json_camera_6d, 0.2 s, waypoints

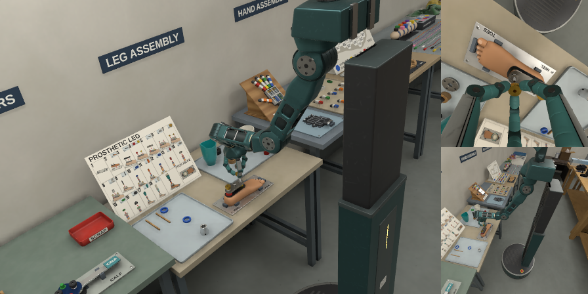R 75 110 1777, 14 86 50, -71 44 -55, 19, tips 0 -18 152, 16 9 152, -15 9 152. Base. Camera 1119, -14 -86 -50
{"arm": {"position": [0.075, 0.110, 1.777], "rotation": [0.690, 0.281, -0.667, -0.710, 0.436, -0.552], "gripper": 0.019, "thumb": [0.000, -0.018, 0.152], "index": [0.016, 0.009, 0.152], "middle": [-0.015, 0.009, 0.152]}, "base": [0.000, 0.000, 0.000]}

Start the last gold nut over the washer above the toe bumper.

{"arm": {"position": [0.081, 0.117, 1.780], "rotation": [0.690, 0.280, -0.667, -0.712, 0.430, -0.555], "gripper": 0.004, "thumb": [0.000, -0.008, 0.147], "index": [0.005, -0.001, 0.145], "middle": [-0.006, 0.000, 0.146]}, "base": [0.000, 0.000, 0.000]}
